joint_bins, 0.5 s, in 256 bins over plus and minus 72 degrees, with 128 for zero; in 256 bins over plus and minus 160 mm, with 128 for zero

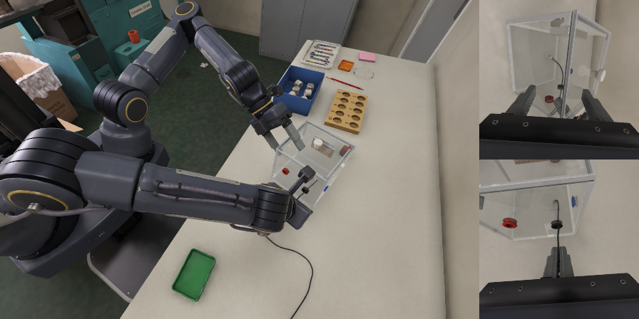R joints -39 75 -18 49 37 46 114, 587 248 57, 13 59 -80, 98 -21 0, 2. L joints 90 53 92 116 86 -36 -64, 512 356 127, 76 -15 -63, 62 -12 78, 78. Torso joints 450. Camera 610 -50 596, -33 51 -79, 85 53 -1

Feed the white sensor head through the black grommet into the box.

127 133 126 117 126 133 133 1 128 128 128 128 128 128 128 173 128
